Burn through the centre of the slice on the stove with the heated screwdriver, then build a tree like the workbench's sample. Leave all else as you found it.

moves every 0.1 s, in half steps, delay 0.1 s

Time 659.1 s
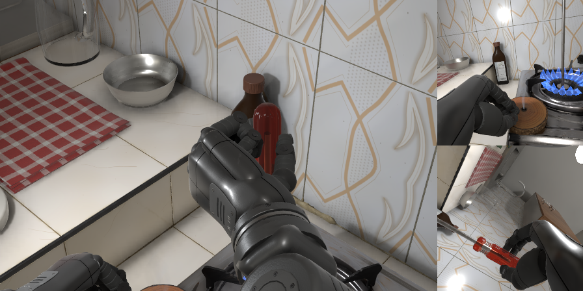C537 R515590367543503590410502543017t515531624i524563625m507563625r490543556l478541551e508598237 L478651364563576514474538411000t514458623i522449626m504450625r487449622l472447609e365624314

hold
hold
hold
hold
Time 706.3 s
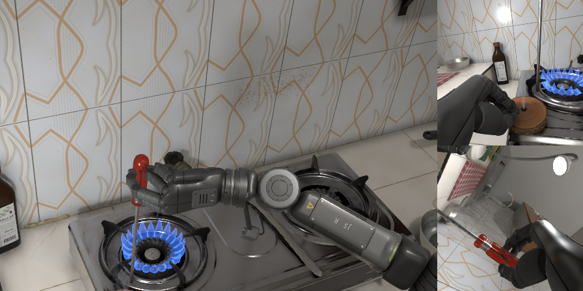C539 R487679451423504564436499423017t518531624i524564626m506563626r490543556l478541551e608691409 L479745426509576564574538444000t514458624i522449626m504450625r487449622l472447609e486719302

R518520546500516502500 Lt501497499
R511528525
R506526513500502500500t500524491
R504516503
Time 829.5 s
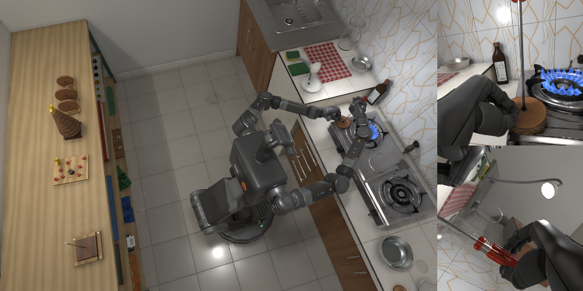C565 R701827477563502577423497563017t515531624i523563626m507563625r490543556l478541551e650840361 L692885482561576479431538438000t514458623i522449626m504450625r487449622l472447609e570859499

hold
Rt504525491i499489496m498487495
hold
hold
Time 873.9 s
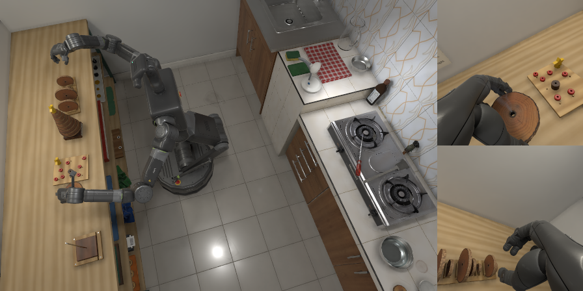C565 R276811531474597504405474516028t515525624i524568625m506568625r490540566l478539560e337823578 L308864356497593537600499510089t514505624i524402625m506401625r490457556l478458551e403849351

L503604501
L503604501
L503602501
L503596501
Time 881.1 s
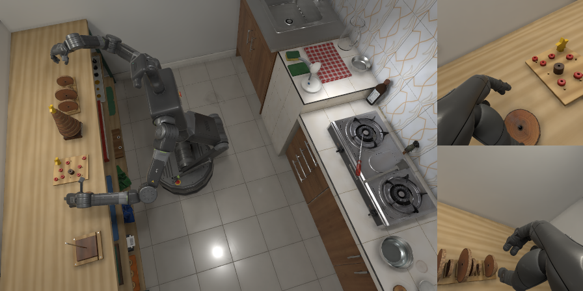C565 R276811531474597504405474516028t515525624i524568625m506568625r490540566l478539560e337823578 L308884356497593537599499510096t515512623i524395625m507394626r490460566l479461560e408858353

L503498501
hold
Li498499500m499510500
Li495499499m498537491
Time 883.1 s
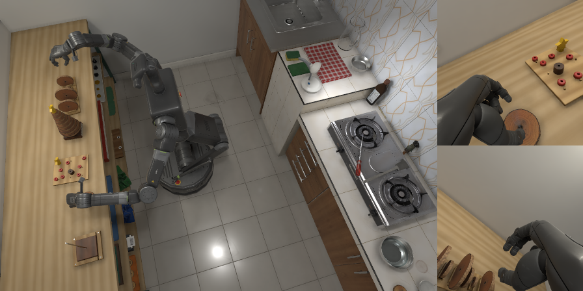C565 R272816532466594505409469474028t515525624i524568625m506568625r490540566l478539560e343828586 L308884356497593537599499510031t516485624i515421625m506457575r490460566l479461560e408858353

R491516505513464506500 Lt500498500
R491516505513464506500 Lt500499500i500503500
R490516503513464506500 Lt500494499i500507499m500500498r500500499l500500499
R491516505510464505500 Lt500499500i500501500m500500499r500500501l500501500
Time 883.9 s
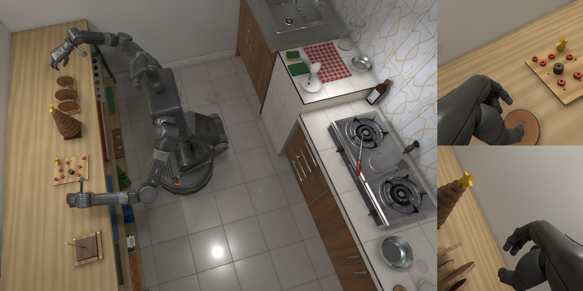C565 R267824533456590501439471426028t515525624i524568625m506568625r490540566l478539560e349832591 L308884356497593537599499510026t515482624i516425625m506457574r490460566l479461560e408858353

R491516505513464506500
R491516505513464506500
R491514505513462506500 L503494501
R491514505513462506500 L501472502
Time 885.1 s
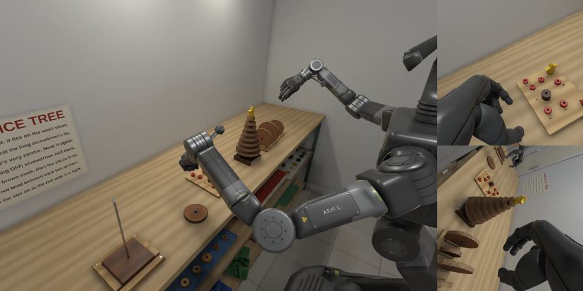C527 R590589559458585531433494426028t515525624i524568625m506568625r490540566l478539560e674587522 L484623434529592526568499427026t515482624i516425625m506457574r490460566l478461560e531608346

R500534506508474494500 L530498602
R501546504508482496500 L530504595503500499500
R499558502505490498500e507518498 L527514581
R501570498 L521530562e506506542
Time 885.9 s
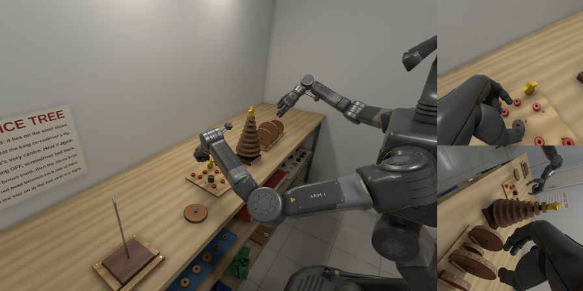C527 R590614561455585528445499416028t515525624i524568625m506568625r490540566l478539560e676595521 L492634461530592527568499427026t515482624i516425625m506457574r490460566l478461560e533611365

R501546498 L501550496
R501526498 L501526496
L501506498
hold
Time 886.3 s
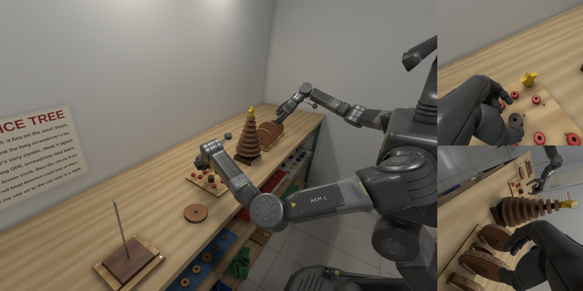C527 R590623560455585529445499416028t515525624i524568625m506568625r490540566l478539560e677599520 L492643461530591527568500427026t515482624i516425625m506457574r490460566l478461560e535615364

hold
hold
hold
L499498497
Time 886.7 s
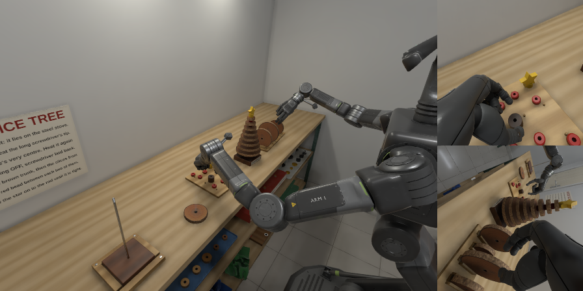C527 R590622560455585529445499416028t515525624i524568625m506568625r490540566l478539560e677599520 L492643461530591527568500427026t515482624i516425625m506457574r490460566l478461560e535615364

hold
L499498497
hold
hold
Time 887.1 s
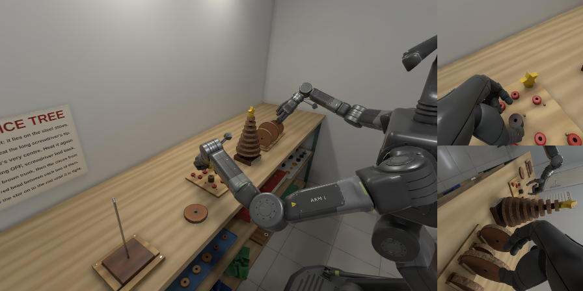C527 R590622560455585529445499416028t515525624i524568625m506568625r490540566l478539560e677599520 L492643461530592527568500427026t515482624i516425625m506457574r490460566l478461560e535615365

R494508504
R489520509503500499500
R490516505
hold
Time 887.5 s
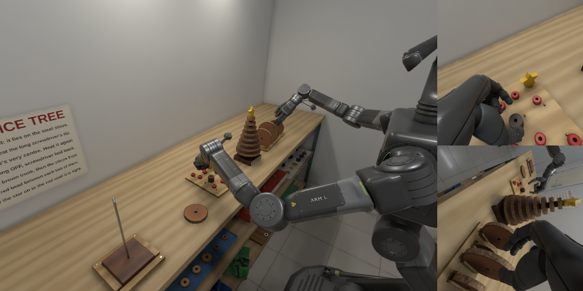C527 R588625562456585529446500416028t515525624i524568625m506568625r490540566l478539560e675600520 L492643461530591527568500427026t515482624i516425625m506457574r490460566l478461560e535615365

hold
hold
hold
hold
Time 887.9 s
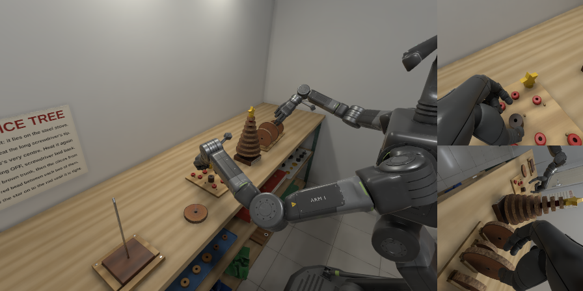C527 R588625562456585529445501416028t515525624i524568625m506568625r490540566l478539560e675600520 L492643461530591527568500427026t515482624i516425625m506457574r490460566l478461560e535615365

L499516497
L499530497
L499524497
hold
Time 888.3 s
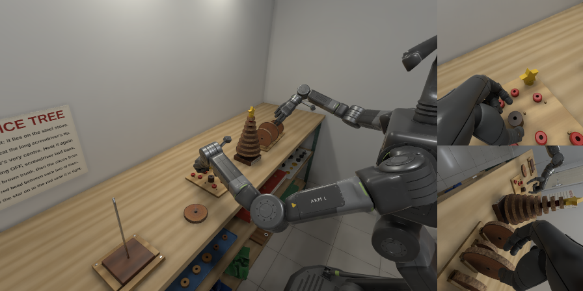C527 R588626562456585529445501416028t515525624i524568625m506568625r490540566l478539560e675600520 L491647461530591527568499427026t515482624i516425625m506457574r490460566l478461560e536616365

L501496498502500501500
hold
R498500499 L499500496
R492510504 L499514497
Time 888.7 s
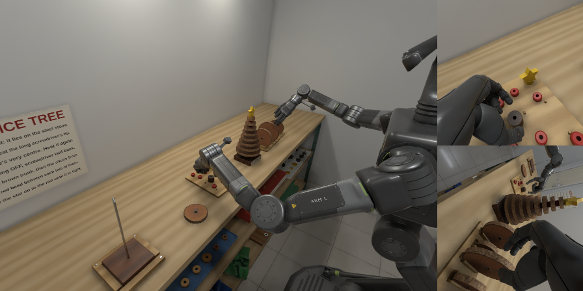C527 R588626562456585529445501416028t515525624i524568625m506568625r490540566l478539560e674600520 L491647461530591528568500427026t515482624i516425625m506457574r490460566l478461560e536617365

R487520506 L499528497
R487520506 L501530498
R492514506t500503500i500497500m500497500 L501522498t500497500i500503500
R496508501t500505500i500495500m500495500 L501512498t500495500i500505500
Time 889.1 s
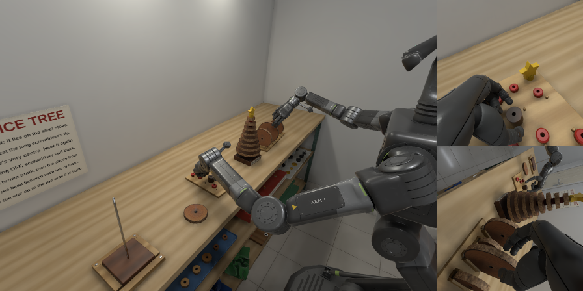C527 R586630564456585529446501416027t515525624i524567625m506568625r490540566l478539560e671601519 L491653461530591528568500427025t515482624i516426626m506457574r490460566l478461560e537619365

R498502499t500505500m500495500 L501504496t500495500
Rt500504500i500495500m500495500 Lt500495500i500505500
Rt500504500i500495500m500495500 Lt499496500i499505500
R501498496t500504500i500495500m500495500 Lt499496500i499505500
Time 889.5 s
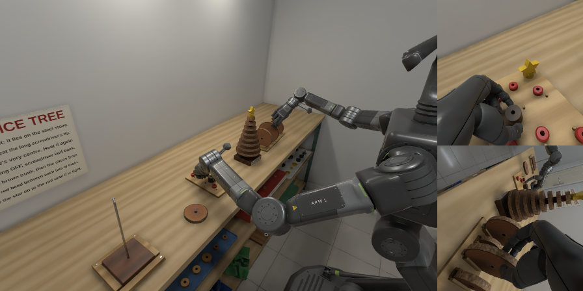C527 R585631564456585529445501416015t515531624i524561625m506561626r490540566l478539560e670601519 L491654461530591528568500427016t515476624i515432626m506457574r490460566l478461560e537619365

Rt500504500i500495500m500495500 L501498498t500499500i500501500
Rt500504500i500495500m500495500 Lt501496499i501505499m500500499r500500499l500500499
Rt500501499i500499499m500499499 Lt501492498i501509497m500500497r500500497l501500497
Rt501510497i499496498m500496498r500500499l501500499
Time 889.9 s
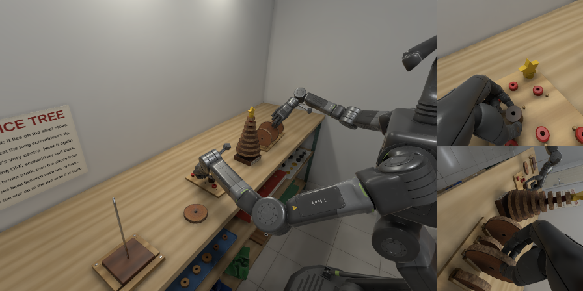C527 R585631564456585529445501416010t515532625i524558626m506557626r490540566l478539560e670601519 L491654461530591528568500427013t515474624i515434625m506457573r490460565l479461559e537619365

Rt502518494i498493497m499493496r500500497l501500497 Lt500492498i501509498m500500497r500500497l501499497
Rt502522492i498490496m499491495 Li501507498m500500497r500500497l501500497
Rr500500497l501500497 Lm500500497r500500497
R501494498i498489496m500490495r500500497l501500497 Li501508498m500500497r500500497l500500498
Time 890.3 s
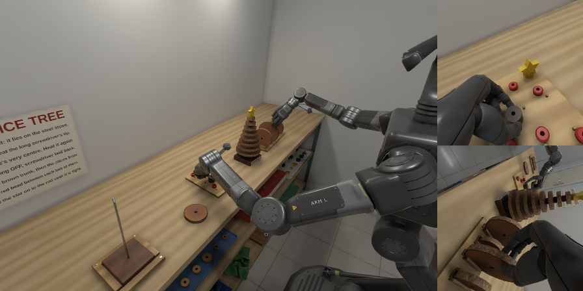C527 R585631564456585529445501416008t515535624i524558625m506557625r490540563l479539557e670601519 L491654461530591528568500427013t515474624i515435625m506457569r491460561l479461555e537619365

R501488498r500500497 L501492498
R501478496r500500497l500500498 L501482498m500500497r500500497l500500498
R501464496r500500497l500500498 L499468496
R501448496 L499454496m500500497r499499498l500499498
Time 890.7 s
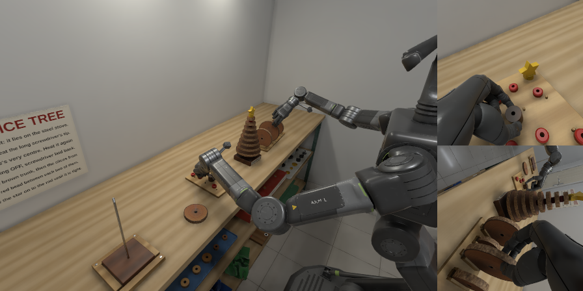C527 R585628564456585529446501416008t515535624i524558625m507557625r491540560l479539554e670600520 L491652461530591528568500427013t515474624i515435625m506456566r491460559l479461553e537619365

R501426496r500501498l500501498 L501436498
R499410496 L501420498
R499396497e482448509 L501404496m500499499r500499499l500499499
R501390496r499501499l500501499 L503400492
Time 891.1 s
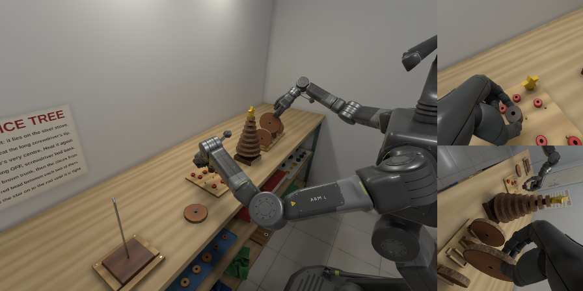C527 R585613564456585529445501416008t515535624i524557625m507557625r491541558l479540552e669595521 L491638461529591528568500427013t515474624i515435625m506456564r490460557l479459552e535615365

R501384496 L506396487500502500500
R499384496 L511396481500504500500m500499499r500498499e481454493
R498388493r500501499l500501499 L516398472501504498500e481454487
R499392491504498501500 L519398464501504498500
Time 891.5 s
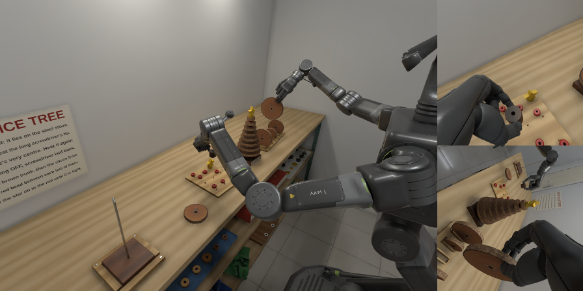C527 R585590564456585529445500416008t515535624i524557625m507558625r490541557l478541551e664583522 L493617458530591528567500426013t515474624i515435625m506455563r490458556l478459551e531606364

R496412480510494501500 L522402461500506500500
R492434468516492501500 L524402462500506500500
R486462455523488500500 L524402462500506500500
R483480445530484500500 L522402461500506500500
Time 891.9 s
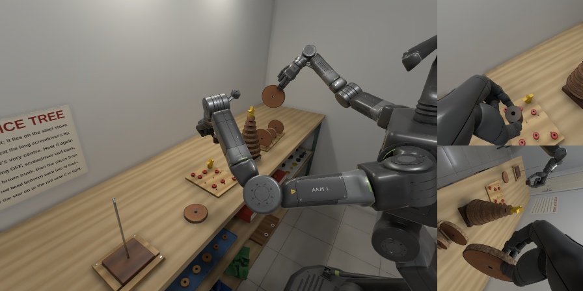C527 R583572558454581536451510414008t515535624i524557625m507558625r490542556l478542551e660573521 L498593450531591526564500423014t515474624i515435625m506455562r490457556l478459551e527595361

R481492440534482501500 L523404464
R480494436534480501500e516512503 L523408465500504500500
R482496437534480501500 L519422469500504500500
R481496438534480501500 L516436474501504498500
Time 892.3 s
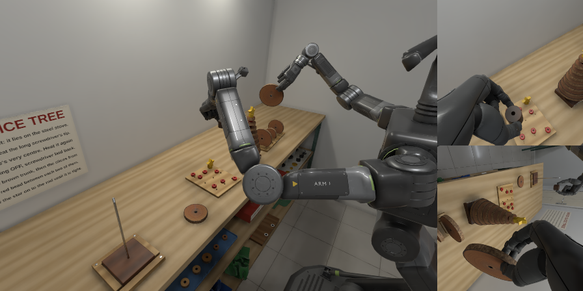C527 R579571546448571548463532413008t515535624i524557625m507558625r490542556l478542551e663576522 L502575443531591526562501421014t515474624i515435625m506455562r490457556l478459551e526586360

R479496438534480501500 L507464486
R479496438534480501500 L502486494
R479496438534480501500
R481496438533480503500
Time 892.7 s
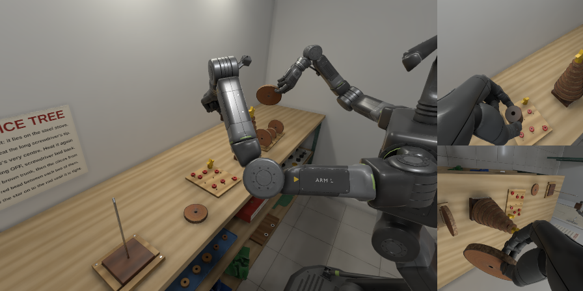C527 R574571534440557556475553419008t515535624i524557625m507558625r490542556l478542551e663577522 L503570441533591525561500421014t515474624i515435625m506455562r490457556l478459551e525583360

R481496438533480503500
R483496439534480501500
R481496438534480501500
R482496441534480501500
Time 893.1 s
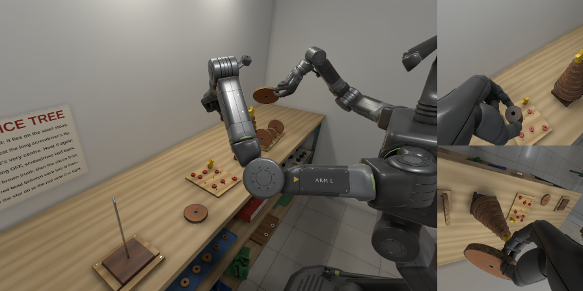C527 R569570521431542559485571431008t515535624i524557625m507557625r490542556l478542551e660578522 L503570441533591525561500421014t515474624i515435625m506455562r490457556l478459551e525583360

R482496443534480501500
R481496440534480501500
R482496441534482501500
R482496441535482502500
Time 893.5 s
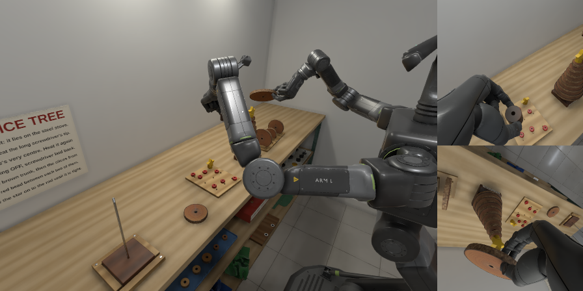C527 R564569509423528557493586449008t515535624i524557625m507557625r490542556l478542551e655576521 L503570441533591525561500421014t515474624i515435625m506455562r490457556l478459551e525583360

R482496443535480502500 L503498499
R480496442534480501500
R482496443534482501500
R482496443534480501500
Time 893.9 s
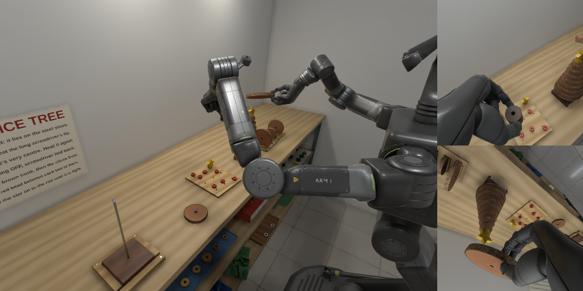C527 R559568497415513551499596472008t515535624i524557625m507557625r490542556l478542551e649574519 L503570441533591525561500421014t515474624i515435625m506455562r490457556l478459551e525583360

R484496444534480501500
R482496447531482502500
R485496452529484502500
R489496464523488502500
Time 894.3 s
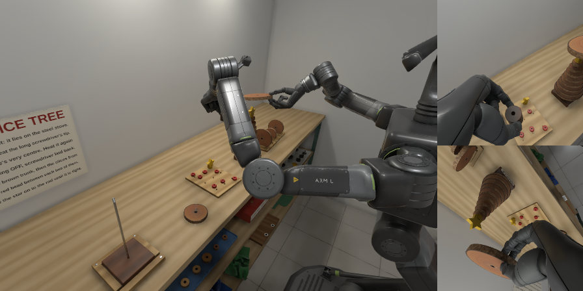C527 R555567487409503542500600492008t515535624i524557625m507557625r490542556l478542551e644572517 L503570441533591525561500421014t515474624i515435625m506455562r490457556l478459551e525583360

R496496480513492500500
hold
hold
hold
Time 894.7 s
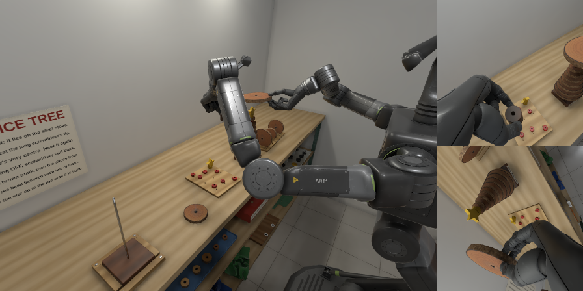C527 R554567483407500538501600500008t515535624i524557625m507557625r490542556l478542551e641571515 L503570441533591525561500421014t515474624i515435625m506455562r490457556l478459551e525583360

hold
hold
R505498504 L504498499
Rt503521492i498490497r500501500
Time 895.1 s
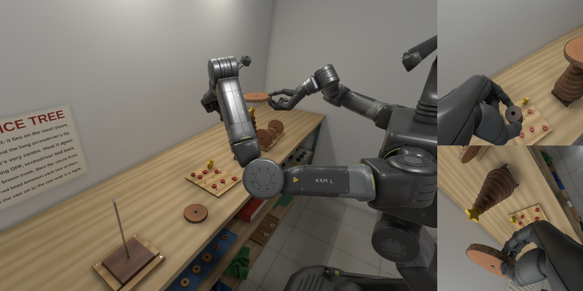C527 R554567483407500538501600500008t515535624i524557625m507557625r490542556l478542551e641571516 L503571441533591526561500421014t515474624i515435625m506455562r490457556l478459551e525583360

L504498501
hold
hold
hold
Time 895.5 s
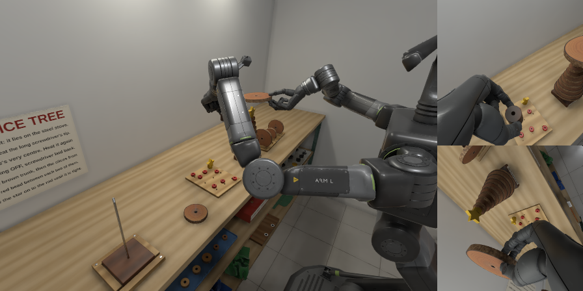C527 R554567484407500538501600500008t516534624i524557626m507557625r490543556l478542551e642571516 L503571441533591525561500421014t515474624i515435625m506455562r490457556l478459551e525583360

R503498499 B500503500
B501509500
B501517500
B502525500
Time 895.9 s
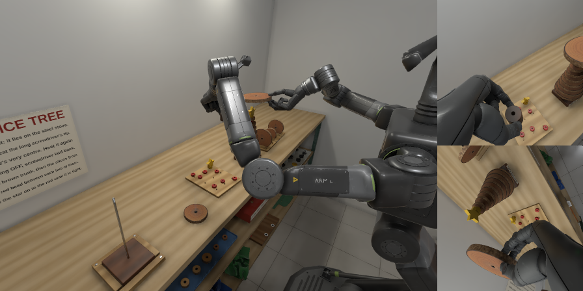C527 R554567483407500538500600500008t516534624i524557626m507557625r490543556l478542551e641571515 L502570440532591525561500421014t515474624i515435625m506455562r490457556l478459551e524583359

R496496492502502501500 L497500490500500500500 B502532500
R498496493 L498498493 B503539500
B503544500
B503550500
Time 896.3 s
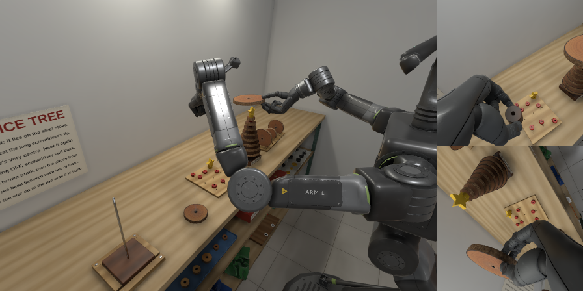C527 R544567471408500538500600501008t516534624i524557626m507557625r490543556l478542551e632571505 L492571429532591525561500421014t515474624i515435625m506455562r490457556l478459551e516583350

Lt499492498 B503555500
B504559500
L500498494 B504562501
B504564501
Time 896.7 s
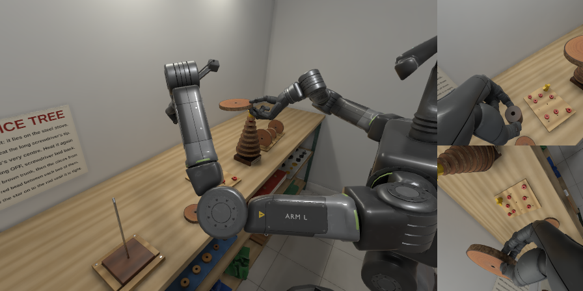C527 R528567453408500538500600501008t516534624i524557626m507557625r490543556l478542551e617571488 L477570411532591525561500421014t514473624i515434625m506455562r490457556l478459551e501583332

B504567500
B505568500
B505568500
B505568500
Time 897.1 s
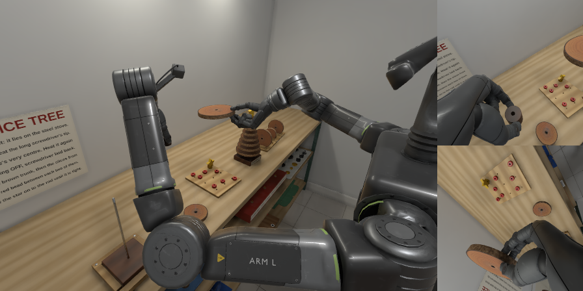C527 R507567429408500538500600501008t516534624i524557626m507557625r490543556l478542551e593571461 L455571386532591525561500421014t514473624i515434625m506455562r490457556l478459551e478583305

B504566500
B504563500
B504561500
B504557500
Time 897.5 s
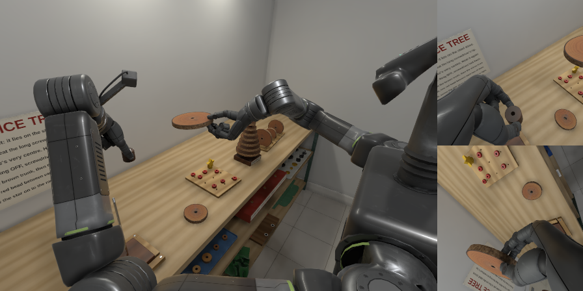C527 R491567410408500538500600501008t516534624i524557626m507557625r490543556l478542551e580571445 L439571367532591525561500421014t514473624i515434625m506455562r490457556l478459551e464583290

B503551501
B503546500
B503541500
B502535500
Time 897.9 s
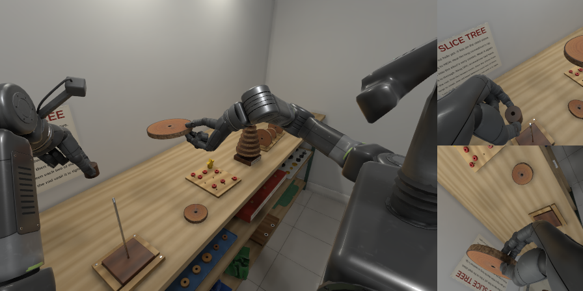C527 R475567393408500538500600501008t516534624i524557626m507557625r490543556l478542551e562571425 L424571350532591525561500421014t514473624i515434625m506455562r490457556l478459551e446583270

B501528500
Ri498490496m499491496 Lt501492499 B501520500
B501513500
B501506500
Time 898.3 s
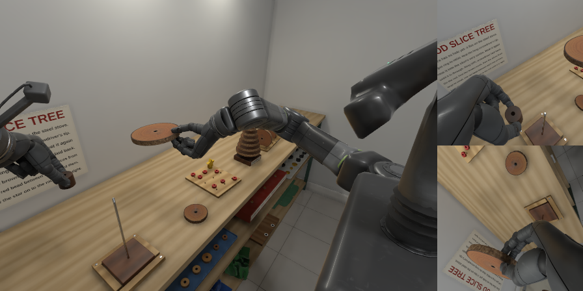C527 R469567385408500538500600501008t515534624i524557625m507557625r490543556l478542551e556571418 L418571342532591525561500421014t514474624i515435625m506455562r490457556l478459551e440583262

hold
hold
hold
hold
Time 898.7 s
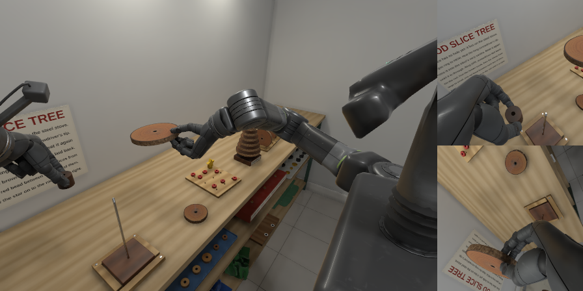C527 R469567386408500538500600500008t515534624i525557625m507557625r490543556l478542551e556571418 L418570343532591525561500421014t514474624i515435625m506455562r490457556l478459551e440583262

L508510507
L517524519
L524538529498500499500
L529542533
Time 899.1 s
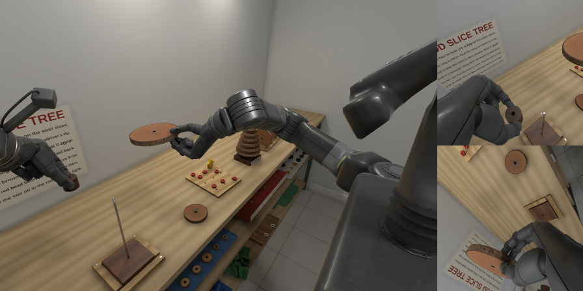C527 R469567385408500538500600501008t515534624i525557625m507557625r490543556l478542551e556571418 L420575346532591525561500421014t514474624i515435625m506455562r490457556l478459551e440586263

R504498501 L530546536499500497500
L529544533
L524538529
L520530522498500499500
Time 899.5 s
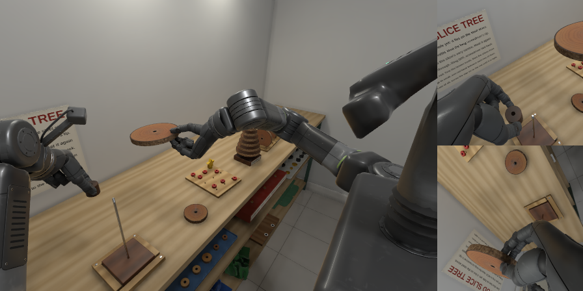C527 R469567385408500538500600501008t515534624i525557625m507557625r490543556l478542551e556571418 L425584352534591524561498421014t515474624i515435625m506455562r490457556l478459551e441591265

L512516513
hold
Lt502491498i501507499
hold
